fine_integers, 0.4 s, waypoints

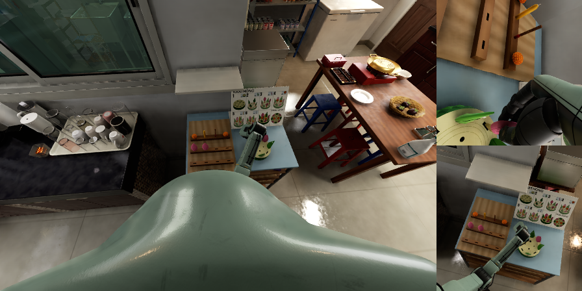R 642 -279 100, 18 -53 -83, 67 68 -29, 2, tips 20 45 149, 32 65 150, 8 66 149, -14 51 68. Camera 97 -6 952, 50 -4 -86, -8 -100 0
64208,-27890,9951,9253,25360,-6460,167,1967,4503,14867,3169,6521,15044,783,6639,14945,-1375,5091,6809

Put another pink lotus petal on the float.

64286,-27771,8888,9282,25360,-6441,0,2239,6101,14312,2925,5611,14718,723,5858,14564,-1371,5073,6928
